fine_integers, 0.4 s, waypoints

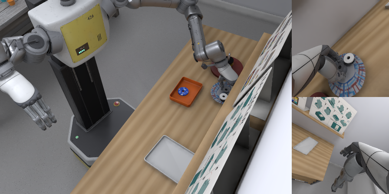R 444 -409 496, 0 0 -100, 100 0 0, 104, tips 9 -10 133, 25 112 135, 7 113 135, -11 113 131. L 676 380 37, 0 0 -100, -100 3 0, 25, tips 15 -30 134, 25 -71 136, 7 -70 135, -11 -65 131. Base. Camera 1070 -522 1187, -46 41 -78, 73 68 -7
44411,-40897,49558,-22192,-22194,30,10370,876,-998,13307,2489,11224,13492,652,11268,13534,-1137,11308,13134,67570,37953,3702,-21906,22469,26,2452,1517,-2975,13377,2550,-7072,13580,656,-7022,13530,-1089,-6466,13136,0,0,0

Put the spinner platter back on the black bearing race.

44356,-40926,49573,-22186,-22190,17,10370,877,-993,13308,2491,11221,13493,655,11266,13535,-1140,11305,13136,66954,38946,10723,-22199,22184,27,882,1729,-5734,12354,2334,-5170,12974,656,-6122,13130,-1091,-6459,13138,7,-4,0
